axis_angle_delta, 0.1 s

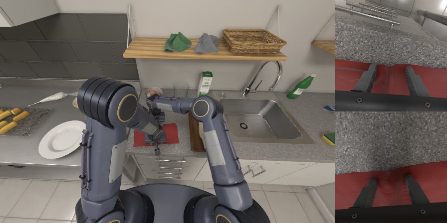R 517 101 14, -7 -1 -100, 16 -99 0, 52. L 402 91 15, 20 4 -98, -16 99 0, 51. Base. Head 3 48. Camera 51 5 693, 67 3 -74, 5 -100 0

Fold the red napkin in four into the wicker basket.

right position: 0.0 -0.1 -0.3; rotation: -0.59 0.77 0.24 0.3; gripper: 5.2
left position: 0.0 -0.1 -0.2; rotation: -0.97 0.26 0.02 0.1; gripper: 4.4
base: 0.0 0.0 0.0
